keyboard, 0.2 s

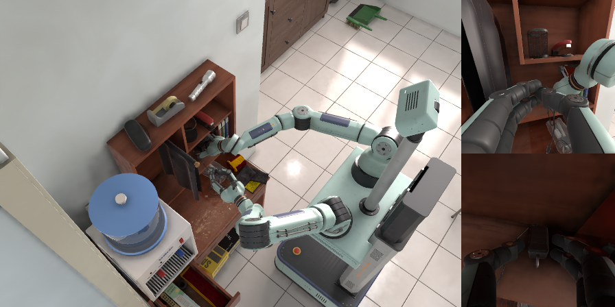R -181 1756 1155, -63 67 40, 54 0 84, 50, tips 0 -37 177, 15 35 178, -15 35 178. L -100 1614 923, -61 4 79, 79 -1 61, 0, tips 0 4 175, 15 -3 177, -15 -3 178. Camera 2614, -1 84 54, 100 2 0

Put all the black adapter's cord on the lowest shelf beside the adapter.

R> d2 r1 s2 x1 middle 0 -1 0
